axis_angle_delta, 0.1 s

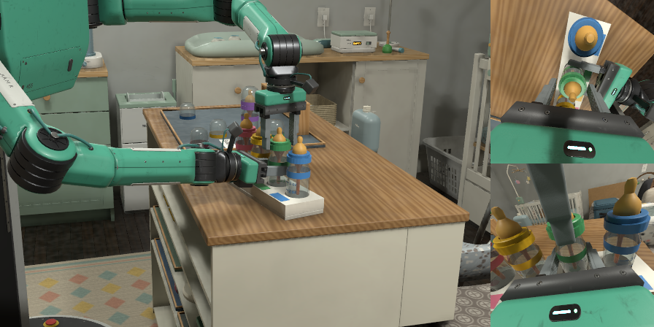R 686 99 915, 67 73 -14, 74 -67 0, 50. L 681 95 976, 0 1 -100, -62 -78 -1, 63. Base. Camera 1116 -1316 1385, -33 90 -30, 94 35 1

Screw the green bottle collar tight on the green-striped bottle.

right position: 0.0 0.0 0.0; gripper: 4.1
left position: 0.0 0.0 0.0; rotation: -0.02 0.00 1.00 28.5
base: 0.0 0.0 0.0
